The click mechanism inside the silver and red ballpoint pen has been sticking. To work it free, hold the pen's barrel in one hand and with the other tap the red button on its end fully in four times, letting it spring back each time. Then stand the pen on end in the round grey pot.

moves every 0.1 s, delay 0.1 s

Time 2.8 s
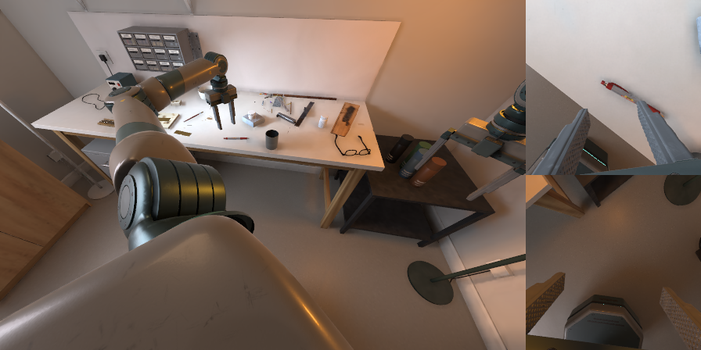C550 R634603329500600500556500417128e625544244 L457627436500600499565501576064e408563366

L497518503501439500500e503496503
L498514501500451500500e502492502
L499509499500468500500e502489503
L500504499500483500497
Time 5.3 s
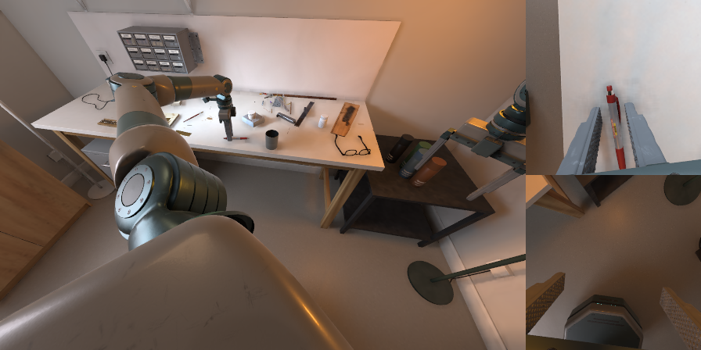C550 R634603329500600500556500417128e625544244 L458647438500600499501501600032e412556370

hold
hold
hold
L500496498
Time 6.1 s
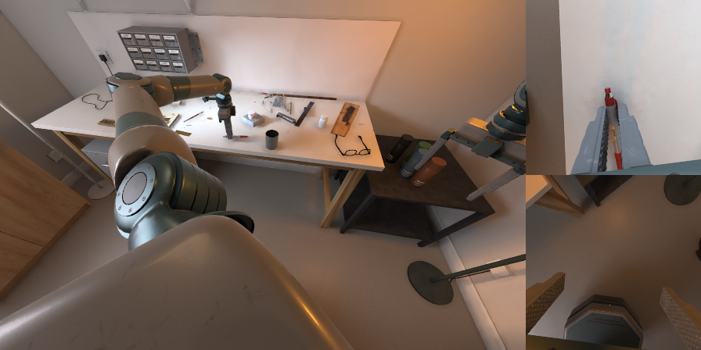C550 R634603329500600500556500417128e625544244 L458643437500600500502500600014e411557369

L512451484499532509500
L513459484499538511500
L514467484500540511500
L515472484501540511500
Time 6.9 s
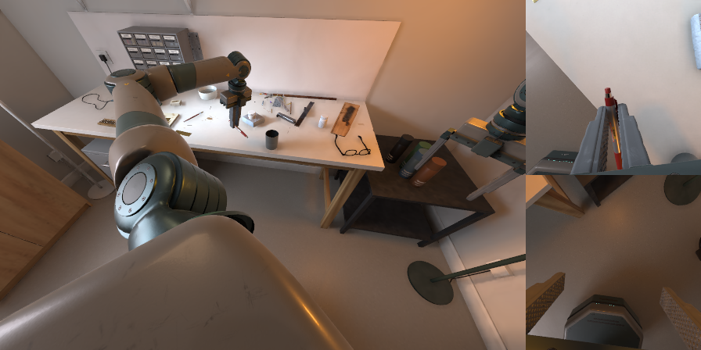C550 R634603329500600500556500417128e625544244 L468620427480597512575507566014e412554370

R487496503501500501500 L524481480506540508500
R473493509503500502491 L526483479507540507500
R455489516504500504500 L527484477508540507500
R443487521505501506489 L528485477509540506500
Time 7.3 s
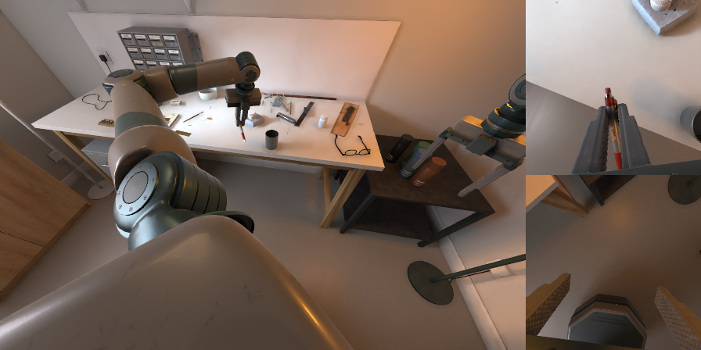C550 R627601331498600502556503417114e624544245 L478613420481593531597513520014e410554369

R436486524506501507500 L530486476510540505500
R434486525506501507489 L531488476510540504500
R433486526506501507500 L533488475510540503500
R433487526507501508488 L534489474510540502500
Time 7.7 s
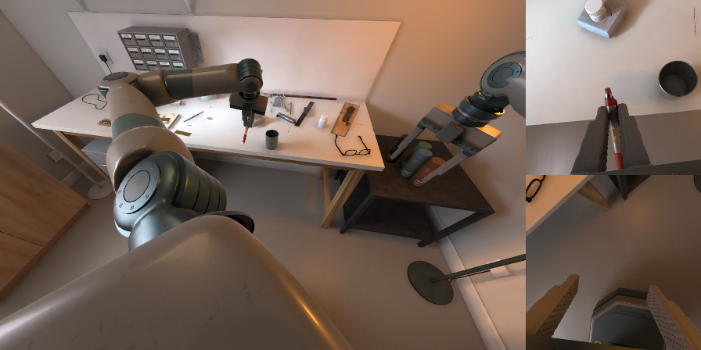C550 R606597340491599509555512417092e620543250 L488609413495588548595519476014e408555367

R433487526507501508500 L534490474510540500500
R433488526507501509487 L534491473511540499500
R433488527508500509500 L535491472511541498500e480514482
R433490528509501509484 L535492472511541497500e479516480
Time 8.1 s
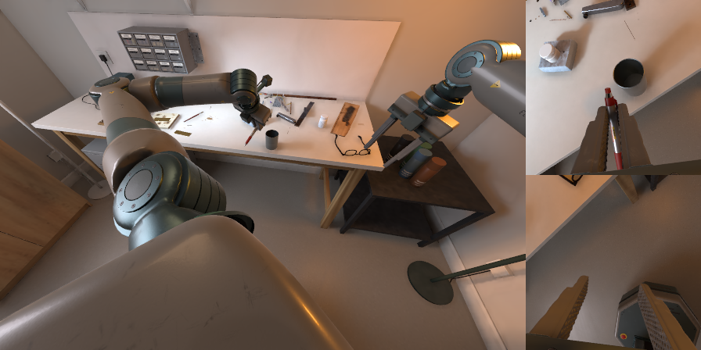C550 R586593349483597515552522418067e615544255 L498607405516582555578524442014e404557364

R433492528509501510500 L535493471510541496500
R433493529510501511481 L534494471510541495500
R433495530511501512500 L533494471509541494500
R434497531512501513488 L532494470509541493500e479511477
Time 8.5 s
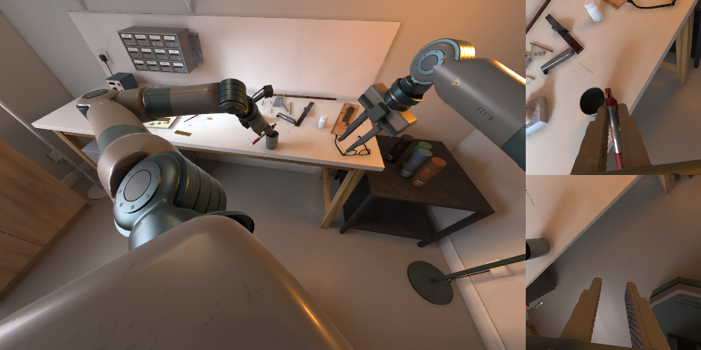C550 R564591359472593525548536420032e609547262 L510605396544575550544530416014e397562357

R434502532513502515500 L530495470508540492500e481510479
R437506532514502517500 L528496471507539491500
R449510528514502516500 L523496476505534491500
R463511522513501514500 L517496482504527493500
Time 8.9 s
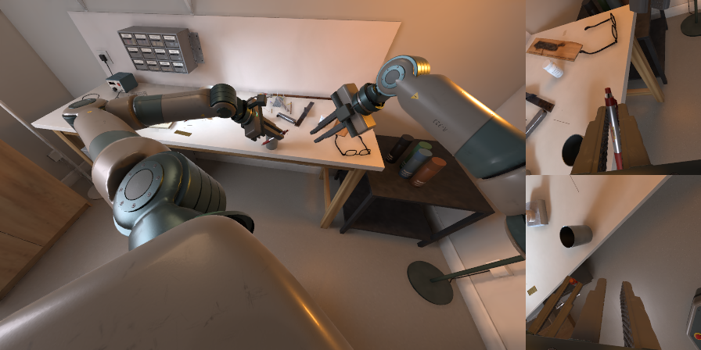C550 R542592370458582539539555426020e603555267 L520604386569566530505537407014e391565350

R480509513509501509500 L510496490502516495500
R491504505505501505500
R498500501
hold
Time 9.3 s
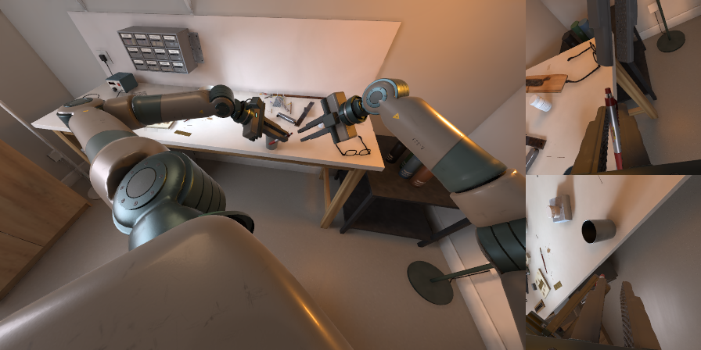C550 R535595375451573547532565431020e601565267 L524603383577562517490539408014e390563349

hold
hold
R500499498
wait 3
R492502501
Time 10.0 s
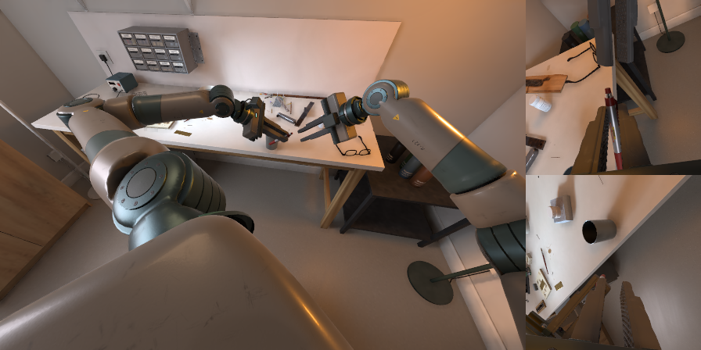C550 R535595375451573547532565431020e601565267 L523603383577562518490539408014e390563349

R486504504499499499500
R483507505 L500499499
R486507505
R488510504
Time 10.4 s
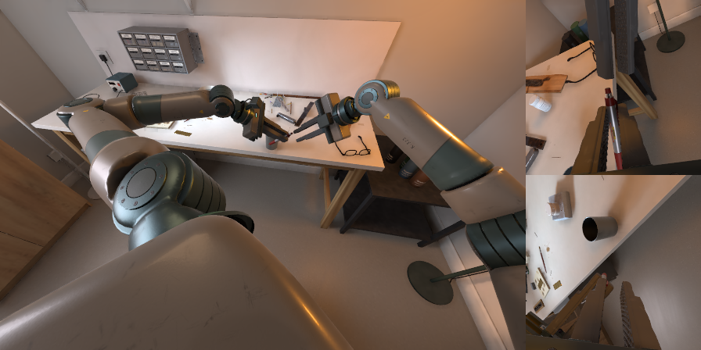C550 R531597377451574546533565431020e598565269 L524603383577562518490539408014e390563349

R489511504
R491508503
R495503500
R502495496
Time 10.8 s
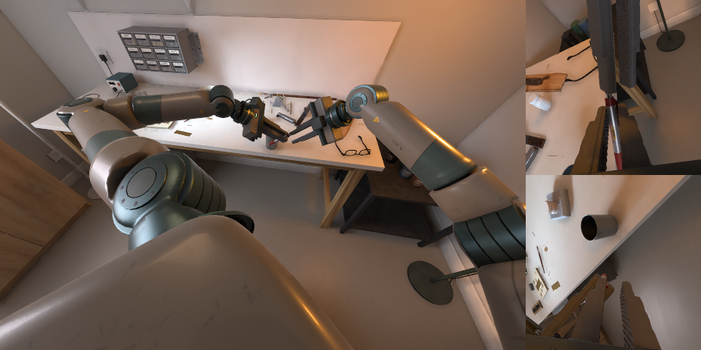C550 R529600378451574546533565431020e595566271 L523604384576562518490539408014e390563349

R508490493
R508489493
R504493496
R496502501
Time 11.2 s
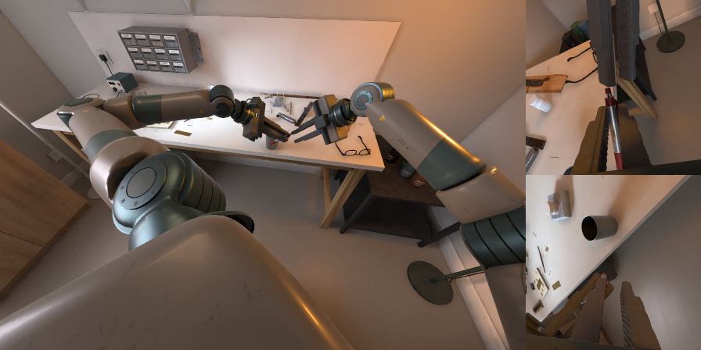C550 R530598377451574546533565431020e597565270 L524603383577562518490539408014e390563349

R490510504
R489510504
R494504501
R502495496
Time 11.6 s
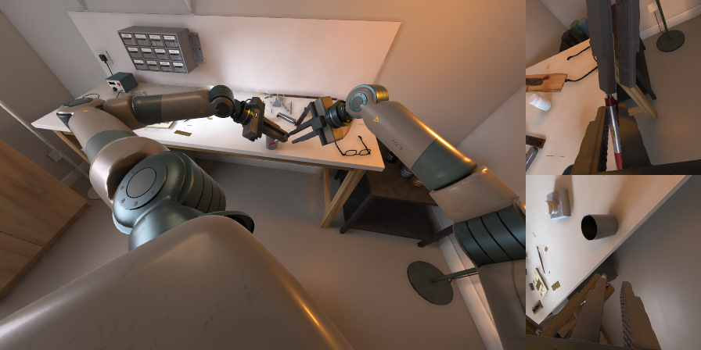C550 R529600378451574546533565431020e596566270 L523604384576562518490539408014e390563349

R508490493
R509489493
R505494495
R496503500
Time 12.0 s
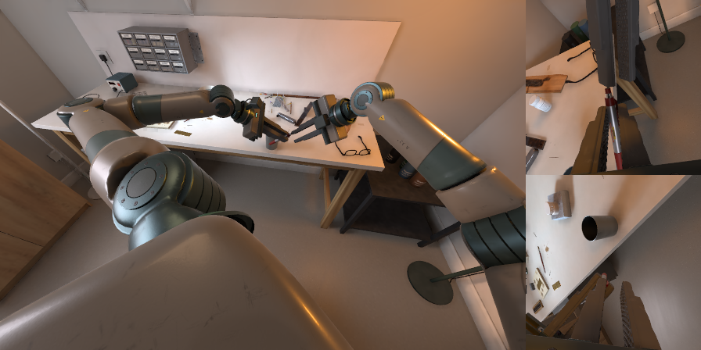C550 R531597377451574546533565431020e597565270 L524603383577562518490539408014e390563349

R489510504
R489510504
R494504502
R502495496
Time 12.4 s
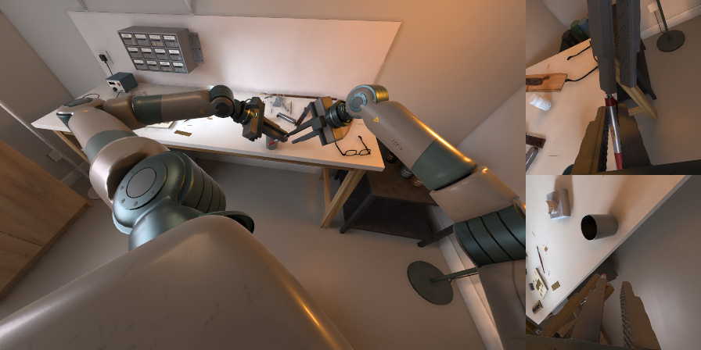C550 R529600378451574546533565431020e596566270 L523604384576562518490539408014e390563349

R508489493
R509489493
R504493496
R496503501
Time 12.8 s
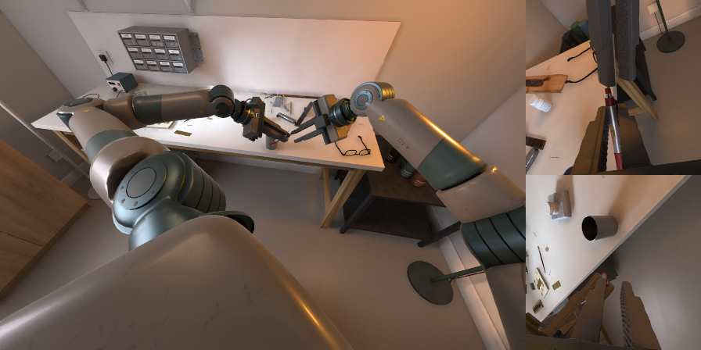C550 R531597377451574546533565431020e597565270 L524603383577562518490539408014e390563349

R490510504
R490510504
R494504501
R502496496
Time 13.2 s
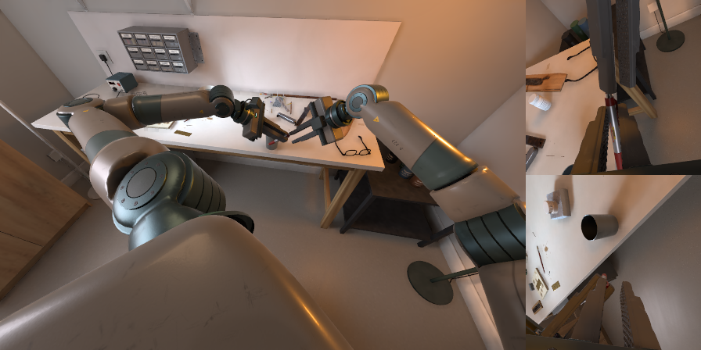C550 R529600378451574546533565431020e596566271 L523604384576562518490539408014e390563349

R508490493
R509489493
hold
hold
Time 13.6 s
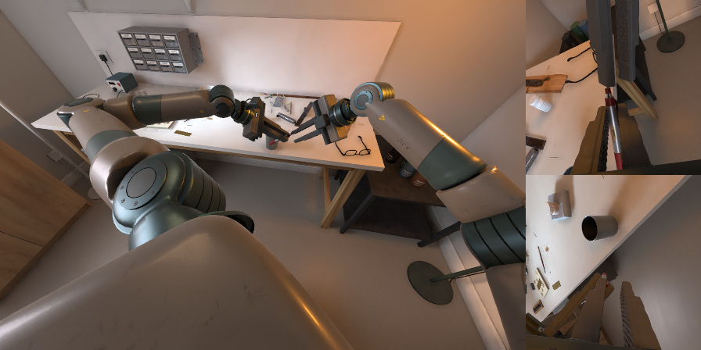C550 R531597377451574546533565431020e597565270 L524603383577562518490539408014e390563349

hold
hold
L500499498
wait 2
R500498497
hold
R500498497
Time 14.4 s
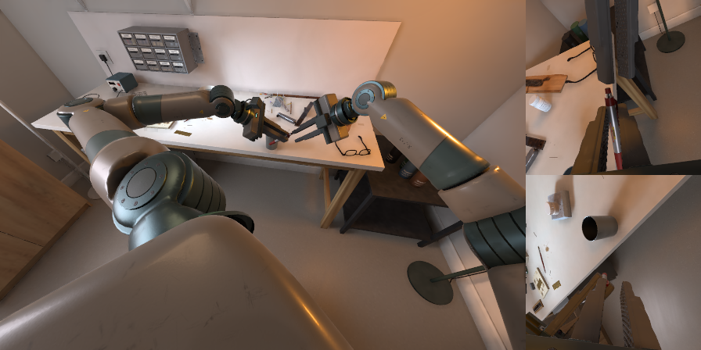C550 R531597377451574546533565431020e598565269 L524603383577562518490539408014e390563349

hold
hold
R507488491 L500495510498500498500
R516477482e516495489 L501491523495500496500
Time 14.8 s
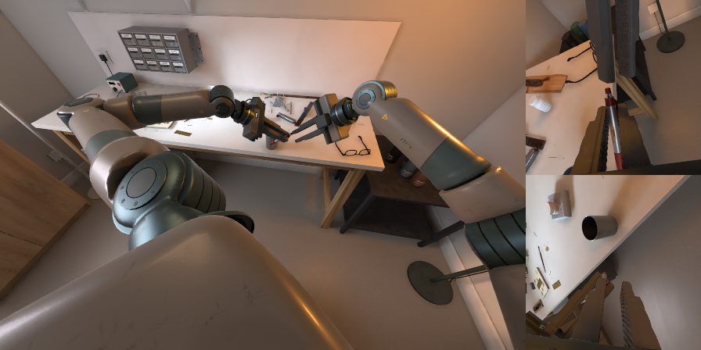C550 R531597377451574546533564431020e598565269 L524603383577562517490539408014e390563349

R526469473 L502487540491500493500e508499510
R530469468 L503486550488499491500e514501515
R529476470 L503486557486499489500e517503518
R525483474 L502488559484498488500e521502521
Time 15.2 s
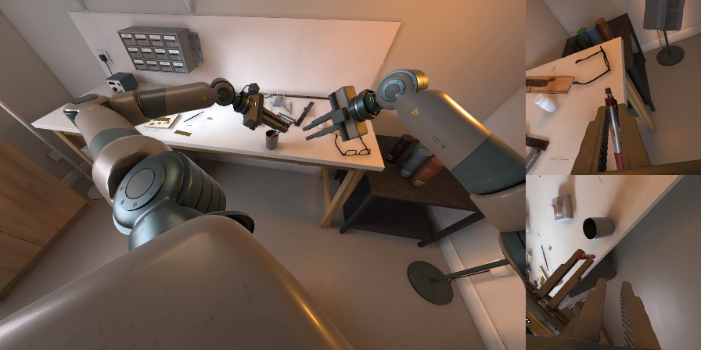C550 R539588368451574546533565431020e605562264 L524600397581557511492529405014e392563352

R515491482 L500492557483499488500e523499523
L499495553482498489500e526495525
L499498543484499491500e524495522
L499499532487499493500e520492518
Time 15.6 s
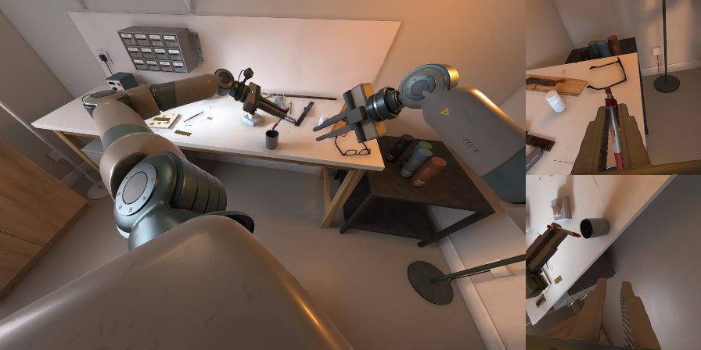C550 R544585363451574546533565431020e612561259 L525598416588547501496509401014e399563359

L499500518e513492512
L499500507497499498500
hold
hold
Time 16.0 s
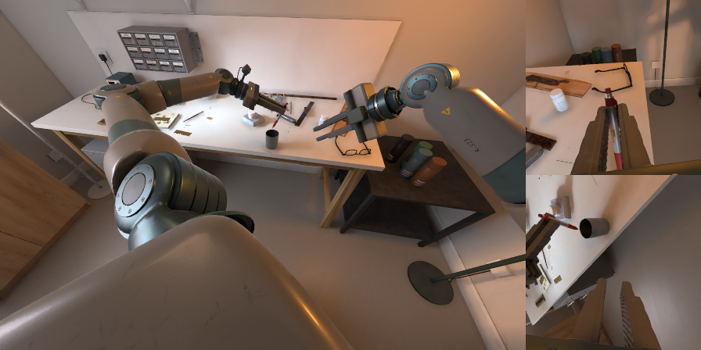C550 R544584363451574546533565431020e612561258 L524598422590543497497501400014e404561363

hold
hold
hold
L498509499
L495521499e503495503
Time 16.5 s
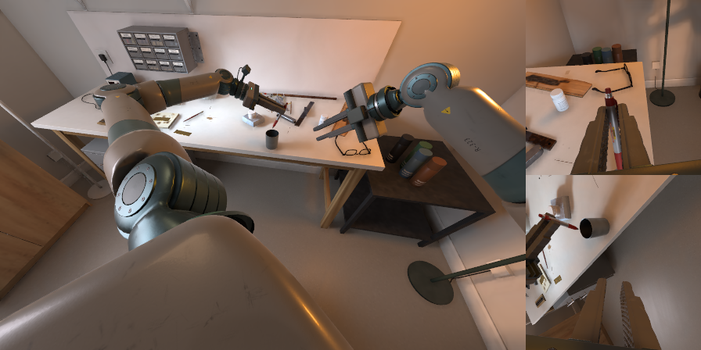C550 R544584363451574546533564431020e612561258 L524598423590543497497501400014e404561363

L493535499499500500500e505491505
L492542499e507490506
L491546499e510490509
L491545499e512491510
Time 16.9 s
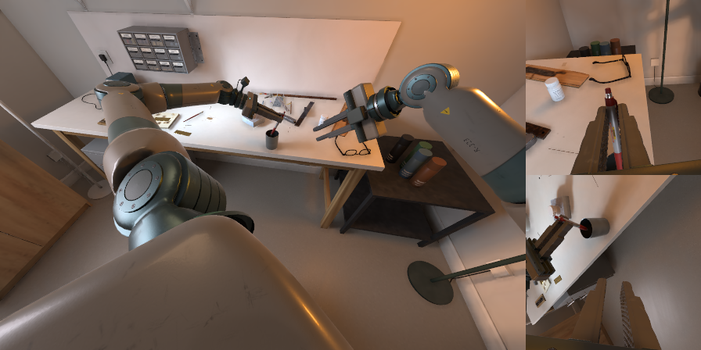C550 R544585363451574546533565431020e612561258 L522612423591542497497500400014e405559365

L492537499500499501500
L494525499
L496512499
hold
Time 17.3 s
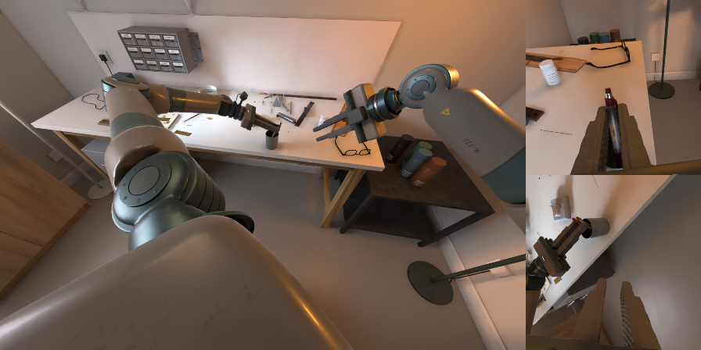C550 R544585363451574546533565431020e612561258 L520622423590543497497499400014e407557366

hold
L500499498
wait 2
L500498498500500500522
hold
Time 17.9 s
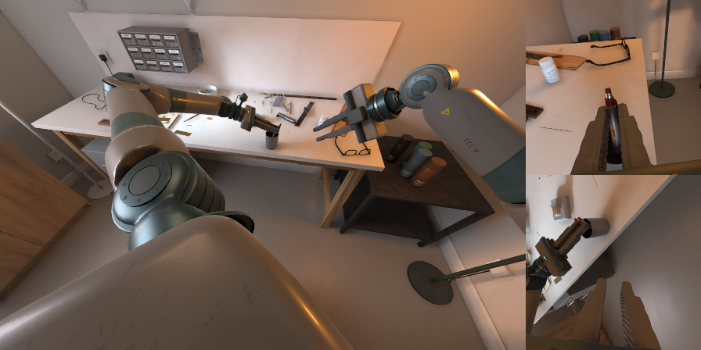C550 R544585363451574546533565431020e612561258 L520623423590543498498499400014e408557366

hold
hold
L495495499500500500509
L487489499e494497497
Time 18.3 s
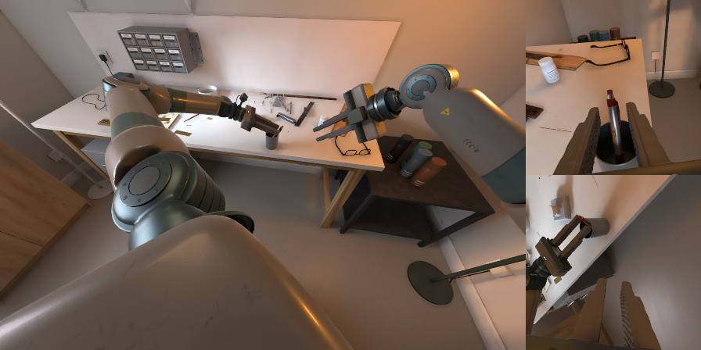C550 R544585363451574546533565431020e612561258 L520623423590543498498499400036e408557366

L477480499500500500514
L468471499
L464465499501500500514
L463461499
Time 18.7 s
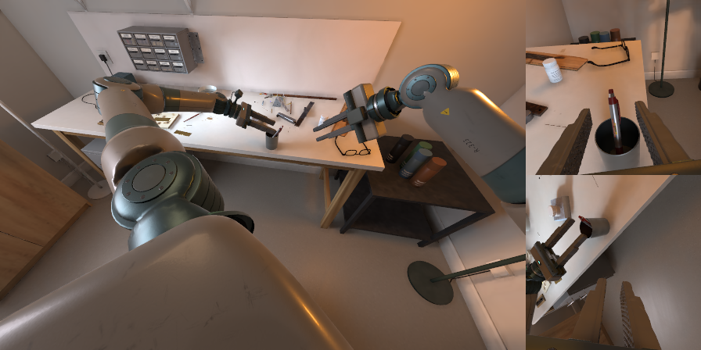C550 R544585363451574546533565431020e612561258 L512617423590543498498499400072e401557361

L467462499500501500507
L473467499
L481476499
L490486499
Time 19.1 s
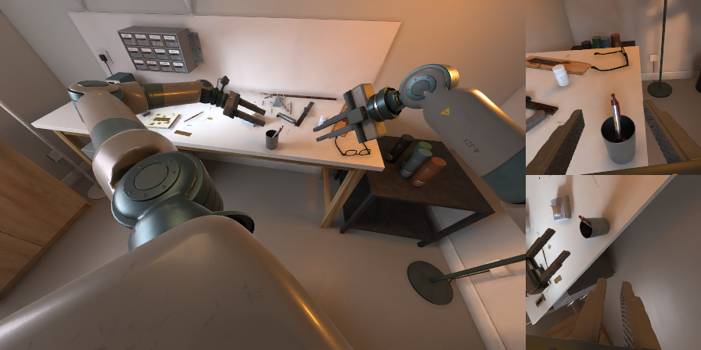C550 R544585363451574546533565431020e612561258 L502605423590543497497500400080e395556355

hold
L499497499
hold
hold
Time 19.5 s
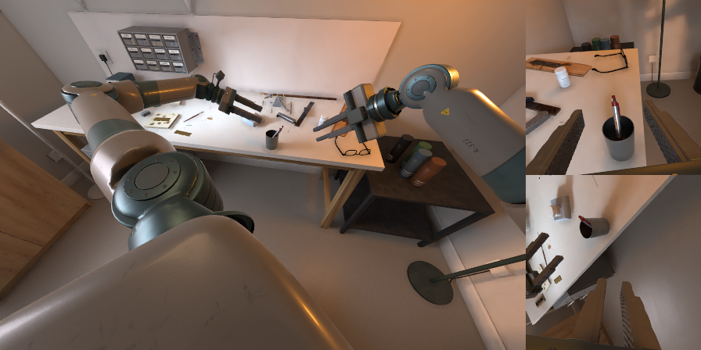C550 R544585363451574546533564431020e612561258 L500603423590543497497499400080e394556355

hold
hold
L500498498
hold
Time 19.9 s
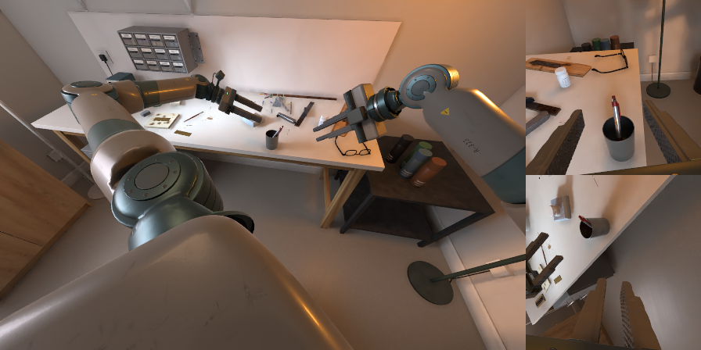C550 R544585363451574546533565431020e612561258 L500603423590543497497499400080e394556355

hold
hold
hold
hold
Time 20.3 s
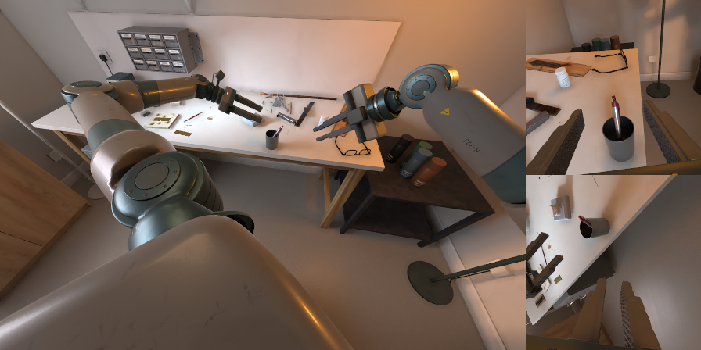C550 R544585363451574546533565431020e612561258 L500603423590543497497499400080e394556355

done
